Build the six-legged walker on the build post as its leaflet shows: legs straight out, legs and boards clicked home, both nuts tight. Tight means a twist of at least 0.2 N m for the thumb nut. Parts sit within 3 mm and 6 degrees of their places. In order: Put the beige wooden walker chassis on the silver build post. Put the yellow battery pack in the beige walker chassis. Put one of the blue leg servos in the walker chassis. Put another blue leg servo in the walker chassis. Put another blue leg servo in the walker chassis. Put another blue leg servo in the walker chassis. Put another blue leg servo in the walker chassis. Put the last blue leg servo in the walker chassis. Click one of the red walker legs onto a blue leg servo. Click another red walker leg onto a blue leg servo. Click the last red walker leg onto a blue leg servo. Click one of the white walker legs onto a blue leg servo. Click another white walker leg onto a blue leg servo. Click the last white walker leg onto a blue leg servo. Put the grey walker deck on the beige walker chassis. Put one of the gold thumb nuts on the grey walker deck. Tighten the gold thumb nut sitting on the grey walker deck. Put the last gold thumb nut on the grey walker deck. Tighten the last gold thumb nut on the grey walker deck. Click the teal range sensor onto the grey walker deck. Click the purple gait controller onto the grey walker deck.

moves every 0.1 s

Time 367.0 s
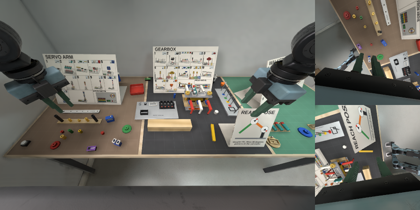C549 R581574309500600500500500400052e635540258 L416574309500600500560500580024e362540258 E500549

L502514490500491500500
L503524486500484500500
L503532482500478500500
L504539479500474500500
L505542478500472499500
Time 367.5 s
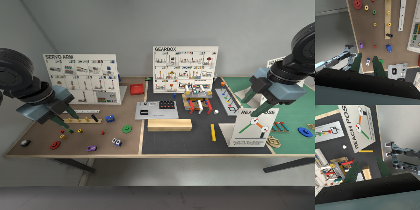C549 R581574309500600500500500400052e635540258 L417586302500600500535500594032e359544252 E500549

L504543479500473499500
L503542481500477500500
L502538486499483500500
L502532492500490500500
L501522497500495500500
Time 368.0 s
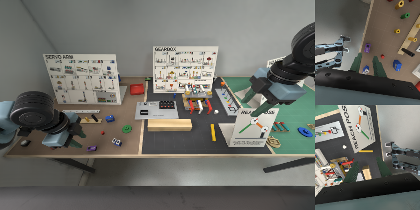C549 R581574309500600500500500400052e635540258 L419610292500600500493500600032e357550247 E500549

L501513499
L500506500e500497501
Le500495501
hold
hold
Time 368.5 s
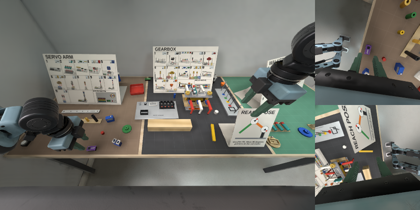C549 R581574309500600500500500400052e634540258 L419613291500600500491500600032e357550247 E500549

L500505500
L501512500
L501521501
L500527501
L500528501500500501500
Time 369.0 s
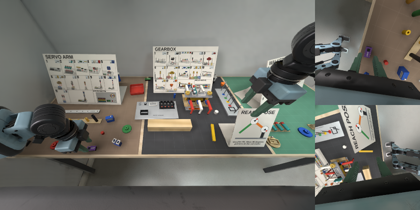C549 R581574309500600500500500400052e634540258 L419622292500600500491500600032e358553248 E500549

L501525501
L501518500
L500510500
hold
L500501500
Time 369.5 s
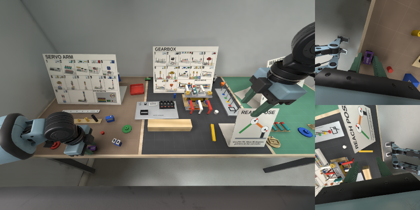C549 R581573309500600500500500400052e635540258 L419630292499600500491500600032e359556249 E500549

hold
hold
L500500500500500500479
hold
hold
hold
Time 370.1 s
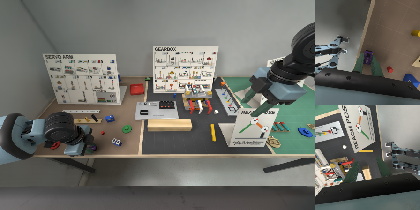C549 R581574309500600500500500400052e634540258 L420630292499600500491500600021e359556249 E500549

L500497500
L500493500
L500486500
L499479500
L500473500
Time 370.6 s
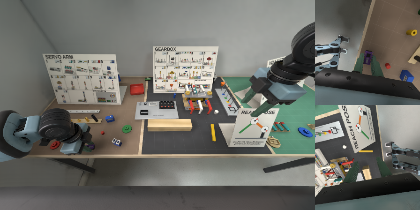C549 R581574309500600500500500400052e634540258 L419624292499600500491500600021e359554248 E500549

L500470500
L500469500
L500469500
L500469500
L500469499
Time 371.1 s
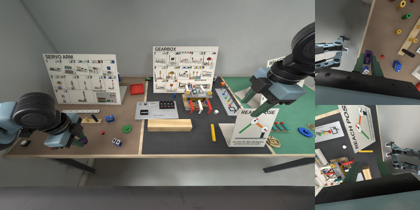C549 R581574309500600500500500400052e634540258 L419607292499600500491500600021e358549247 E500549

L500469499
L500469500
L500470500
L500472500e501489503
L500477500
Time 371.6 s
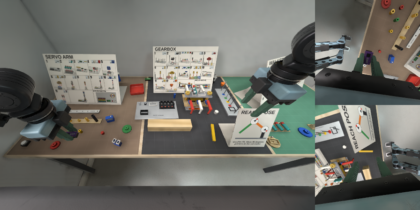C549 R581574309500600500500500400052e635540258 L419590292499600500491500600021e358544248 E500549

L500484500
L500491501
hold
L500499500
hold
L500500500
B500499500
